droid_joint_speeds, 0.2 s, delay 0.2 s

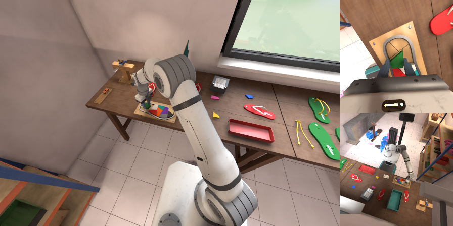R joints -50 46 82 0 52 -23, 467 478 55, -1 0 -100, 95 -31 0, 37. Torso joints 442. Base. Camera -5 171 685, 58 17 -80, 28 -96 0

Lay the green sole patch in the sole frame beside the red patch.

[0.00, 0.02, 0.05, 0.00, -0.07, -0.04, 0.69, 0.000, 0.000, 0.000, 0.00]
